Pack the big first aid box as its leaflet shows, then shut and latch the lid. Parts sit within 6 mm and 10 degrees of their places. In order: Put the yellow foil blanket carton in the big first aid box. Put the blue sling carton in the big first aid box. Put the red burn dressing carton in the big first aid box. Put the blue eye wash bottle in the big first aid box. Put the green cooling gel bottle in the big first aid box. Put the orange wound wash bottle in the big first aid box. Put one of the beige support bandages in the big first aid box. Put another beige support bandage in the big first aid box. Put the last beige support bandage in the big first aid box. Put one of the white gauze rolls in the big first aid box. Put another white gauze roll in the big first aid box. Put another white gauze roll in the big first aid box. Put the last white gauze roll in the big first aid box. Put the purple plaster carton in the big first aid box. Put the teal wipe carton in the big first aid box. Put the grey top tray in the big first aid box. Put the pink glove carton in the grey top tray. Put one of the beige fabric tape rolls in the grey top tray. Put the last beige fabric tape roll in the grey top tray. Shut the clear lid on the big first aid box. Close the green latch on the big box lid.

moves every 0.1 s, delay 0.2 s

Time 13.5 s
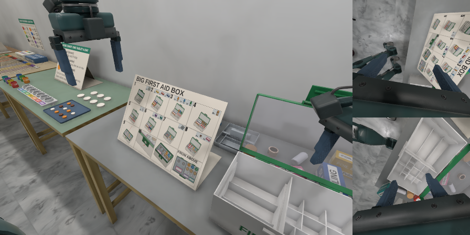C533 R568562296500600500481500598067e615500237 L454535348501600500563500578110e403498296 E519533

B521474537
B518477532
B516480528
B513484523
B511486519
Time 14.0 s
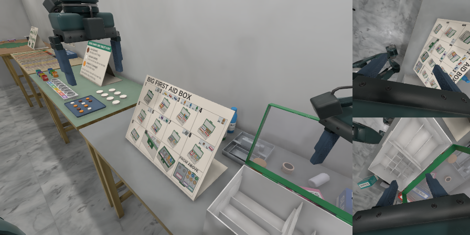C533 R568562296500600500481500598067e614500237 L454535348500600500563500578110e403498296 E519533

B507490514
B505493509
hold
hold
hold
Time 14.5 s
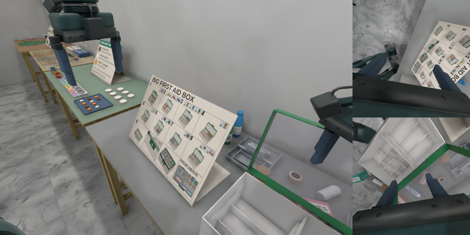C533 R568562296500600500481500598067e614500237 L454535348500600500563500578110e403498296 E519533

hold
hold
hold
E487502
E462505
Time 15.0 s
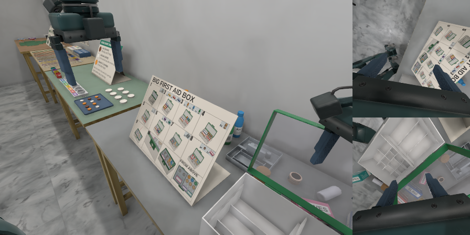C533 R568562296500600500481500598067e615500237 L454535348500600500563500578110e403498296 E519533

E427510
E395515
E370519
E359520
E361520
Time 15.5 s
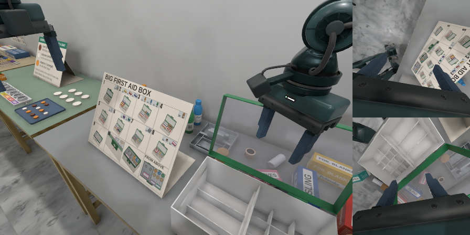C535 R544561314500600500452500588067e606499272 L419534329500600500537500593110e387497264 E501535

E378517
E408513
E445508
hold
hold
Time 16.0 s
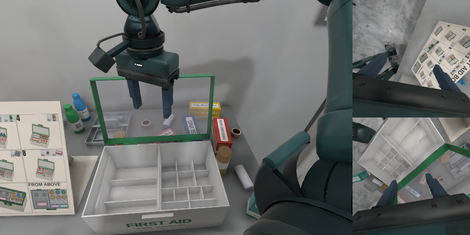C540 R483559324500600500409500541067e558497328 L374532262500600500473500596110e387495190 E464540

hold
hold
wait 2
R500485500
R500468500
R500452500
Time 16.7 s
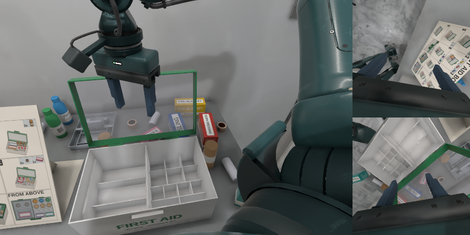C541 R477559323500600500407500536067e552497331 L372531254500600500468500595110e390494184 E461541

R500445501500502500500e500483487
R503443507500509500500e501481485
R508447515500517500500e502484486
R514457527500522500500e505491490
R518471537500524500500e507497495
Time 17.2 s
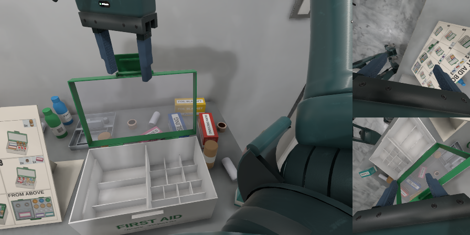C541 R478535324500600500409500541067e553490326 L372532255500600500468500595110e390494184 E461541

R521489544500525500500
R523506547500524499500
R523523546500522499500
R522533543500520500500
R520540540501517500500e515518509
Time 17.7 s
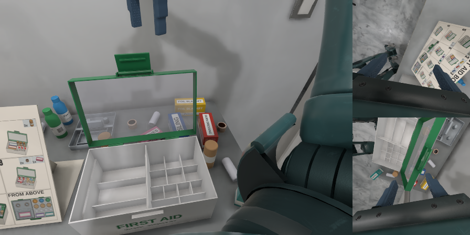C541 R487523343500600500433500575067e557490325 L372531254500600500468500595110e390494184 E461541

R518544537501515500500e513522511
R517546535501513500500e511527514
R517548534500513500500e510529514
R516549533500512500500e508529513
R515550532500511500500e507532513
